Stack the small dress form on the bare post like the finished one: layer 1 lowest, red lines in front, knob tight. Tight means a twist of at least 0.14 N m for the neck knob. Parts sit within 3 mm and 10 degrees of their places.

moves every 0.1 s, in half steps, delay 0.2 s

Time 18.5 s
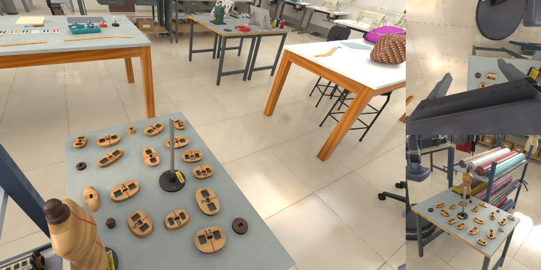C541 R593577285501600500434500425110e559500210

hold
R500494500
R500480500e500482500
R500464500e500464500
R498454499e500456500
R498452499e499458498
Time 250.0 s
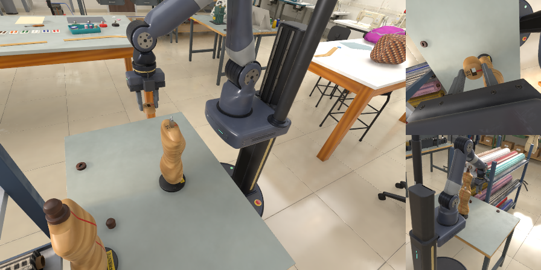C541 R463595400499600501589500545041e524488432

R574464436498498500500
R575486444
R552512465500498498500
R522530485
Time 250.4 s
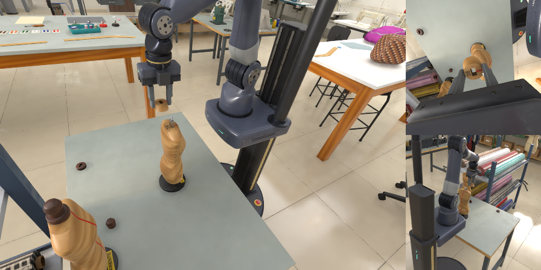C541 R477584386498600501589501546041e535485433

R503526496
hold
hold
hold
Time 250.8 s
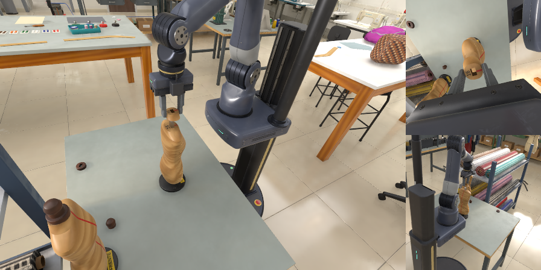C541 R484588381499600501588500547041e535486432

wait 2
R499500504
hold
R498500502
hold
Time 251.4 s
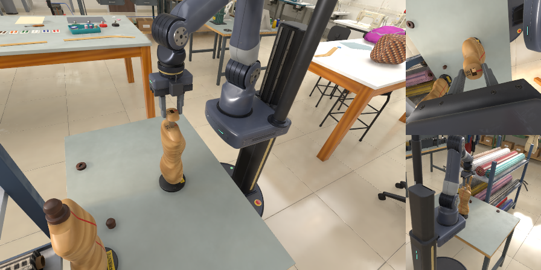C541 R484588381499600500588500547041e535486432

hold
R500500502
R500504502
R500508502498500498500
R500510500
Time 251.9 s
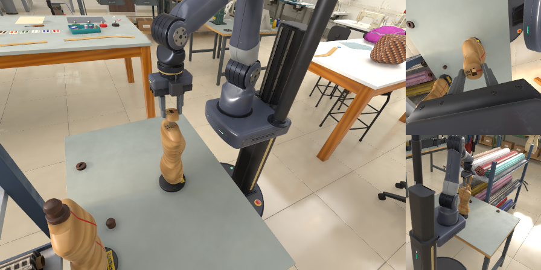C541 R484588381499600500588501547041e535486431

R500510500
R500510502
R500512502
R500512502
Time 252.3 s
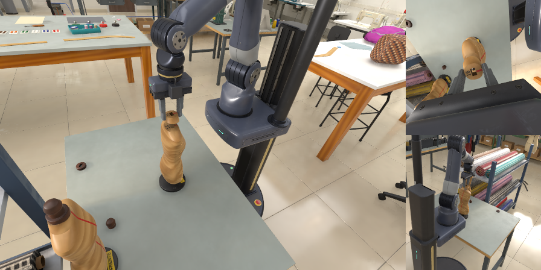C541 R484591381500600499588500547041e534486431

R500510502
R500510502
R500510502
R500510502
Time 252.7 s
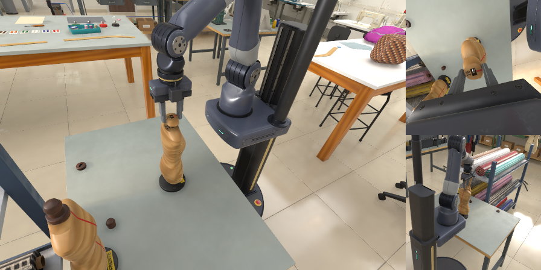C541 R484593381500600499588500547041e533486430

R500510502
R500510500
R500510500
R500510502
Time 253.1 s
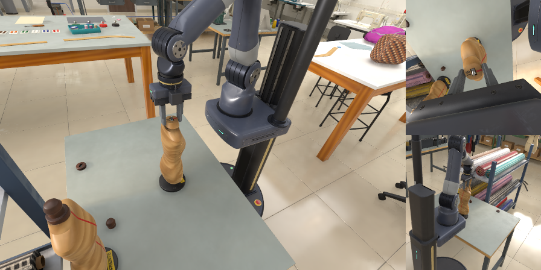C541 R484596381500600499588500547041e532487429

R500510502
R500510502
hold
hold
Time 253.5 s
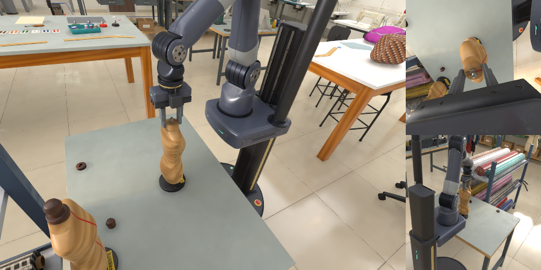C541 R484598381500600499588500547041e531487427

R500500502500500500517
hold
hold
hold
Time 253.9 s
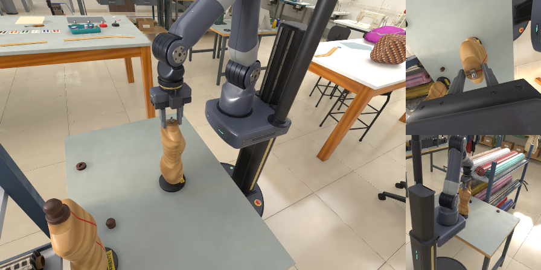C541 R484598381500600499588500547046e531487427

hold
hold
R500496502
R500484502
R498466502
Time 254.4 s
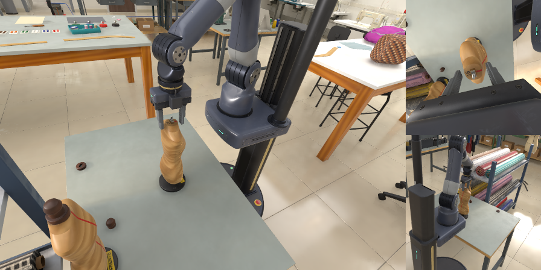C541 R484598381500600499588500547058e531487427

R498452502
R500444502
R500458502
hold
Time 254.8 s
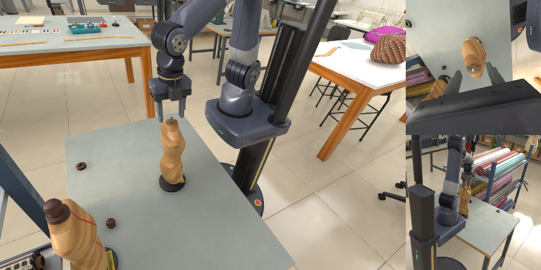C541 R484590381500600499588500547058e534486430

hold
hold
hold
R469492506502498502496
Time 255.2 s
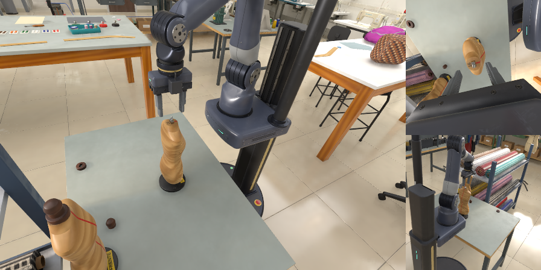C541 R484587381500600499588500547058e536485432

R437490512506496503500
R415510515508496503497
R407536512509494505500
R407558510509494505500
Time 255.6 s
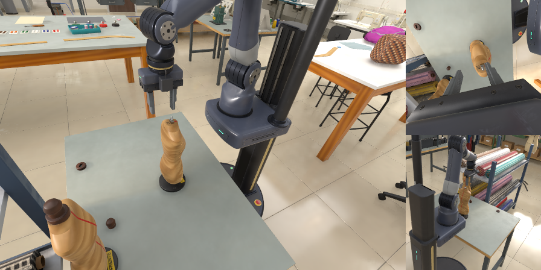C541 R475586383499600502588500548052e533486430

R414572507509494505500
R416576507509494505500
R416574507509494507500
R414572507507496507500
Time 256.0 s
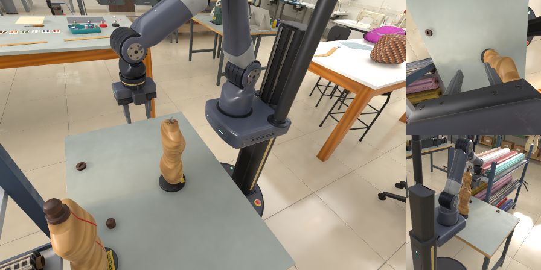C541 R455599384496599509585499552052e516493421

R414570507507496507500
R412570507509494507500
R412572507509494507500
R414572507507494507500
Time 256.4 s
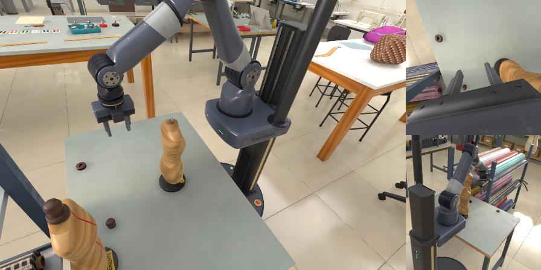C541 R436615386492598515583498555052e500504413

R416572507505494507500
R418574508505494507500
R416574509507494507500
R416574509507494507500
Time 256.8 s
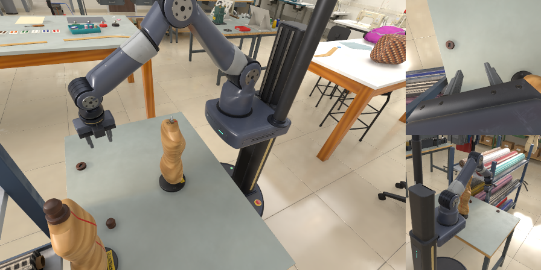C541 R417631387487597520581499558052e485520408

R416574509507494509500
R421576510505492509500
R427574511505494509500
R445568513503496508500
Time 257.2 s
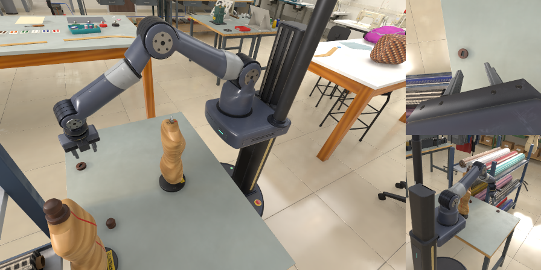C541 R399647389482595525579499562052e473541406

R471554510
R489528507500498502500
hold
hold
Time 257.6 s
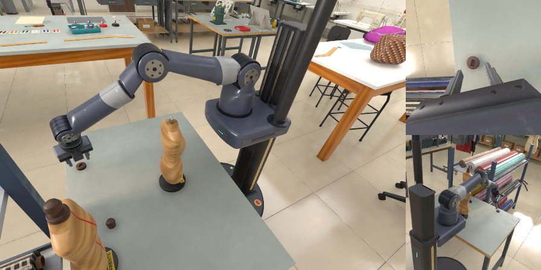C541 R389661392478594527577500564052e466559406

hold
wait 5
R497518506500502500500
R492538513
R490546515500502500500
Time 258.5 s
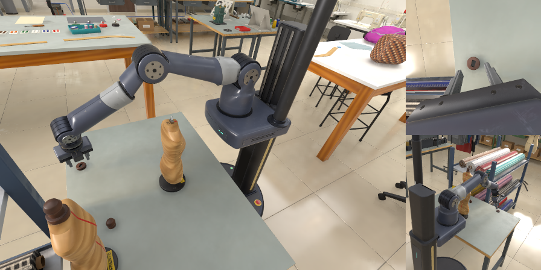C541 R388661391478594527577500564052e466560406

R491538511
R497522506
hold
hold
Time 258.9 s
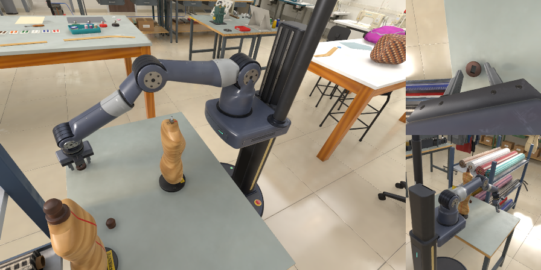C541 R386670394478594527578500563052e465570407

hold
R500498502500500502460
R502498502500500502460
R502498500500500500460
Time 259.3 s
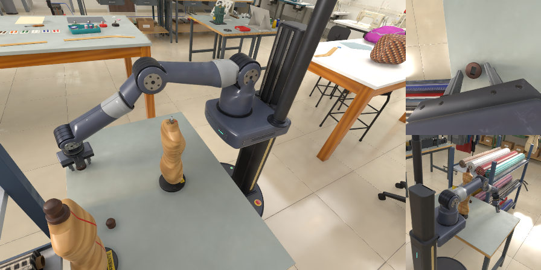C541 R386671394478594527578500563051e464570407

R502498500500500500462
hold
hold
hold
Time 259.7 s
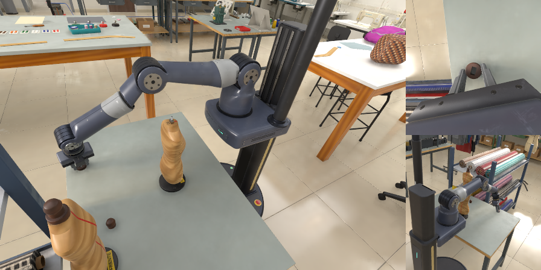C541 R386671394477593528578500563036e464570407

R500494502
R500486502
R502472502
R506456499
R522432495500498498500
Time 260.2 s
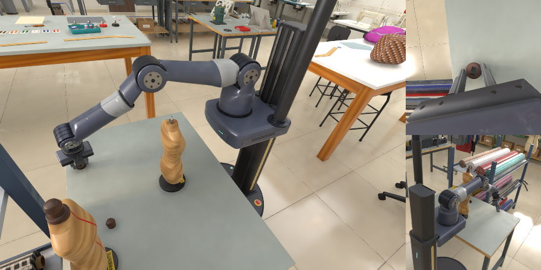C541 R386669394477593527578500563036e465569407

R543414490500496498500
R563412488502494498500
R575420488502494498500
R579424488501494496500
